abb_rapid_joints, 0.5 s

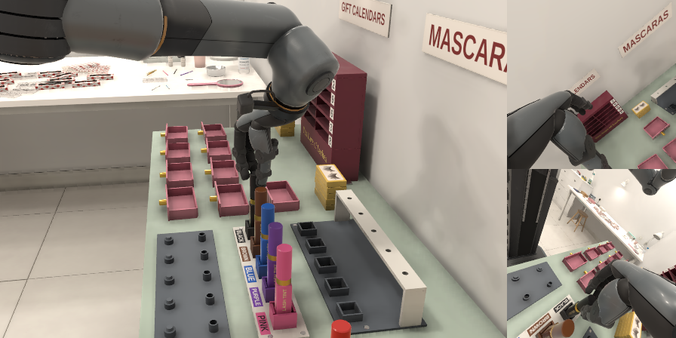R joints 60 61 -66 91 118 -71 -79, 537 -168 115, 0 0 -100, -37 93 0, 21, tips 17 28 124, 25 66 125, 6 66 125, -13 40 67. L joints 66 62 -42 127 62 -98 70, 543 113 390, 0 0 -100, -100 0 0, 96, tips 17 13 122, 29 -106 123, 6 -107 125, -18 -107 121. Torso joints 719. Base. Camera 442 -925 448, 11 91 -39, 99 -12 0
T_ROB_R: MoveAbsJ [60.3,60.5,-66.1,91.1,118.3,-70.7,-79.3], vmax, fine, tool0;
T_ROB_R: g_MoveTo 21.2;
T_ROB_R: Set_thumb [16.8,28.1,123.8];
T_ROB_R: Set_index [25.2,65.8,125.0];
T_ROB_R: Set_middle [5.6,65.8,124.8];
T_ROB_R: Set_ring [-13.1,40.4,66.9];
T_ROB_L: MoveAbsJ [66.3,61.7,-41.7,126.9,62.4,-97.5,70.2], vmax, fine, tool0;
T_ROB_L: g_MoveTo 96.0;
T_ROB_L: Set_thumb [16.9,12.7,122.0];
T_ROB_L: Set_index [29.1,-106.0,123.5];
T_ROB_L: Set_middle [5.6,-106.9,124.6];
T_ROB_L: Set_ring [-18.0,-107.0,121.0];
Set_torso [719.4];
Set_base [0.0,0.0,0.0];

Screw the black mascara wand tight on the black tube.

T_ROB_R: MoveAbsJ [70.3,43.1,-72.9,73.8,113.0,-102.6,-125.2], vmax, fine, tool0;
T_ROB_R: g_MoveTo 21.3;
T_ROB_R: Set_thumb [16.8,28.3,123.8];
T_ROB_R: Set_index [25.6,65.8,125.0];
T_ROB_R: Set_middle [5.6,65.9,124.8];
T_ROB_R: Set_ring [-13.2,40.5,66.4];
T_ROB_L: MoveAbsJ [66.6,61.7,-41.5,126.8,62.7,-97.8,70.1], vmax, fine, tool0;
Set_torso [716.8];
Set_base [-0.2,0.0,0.0];
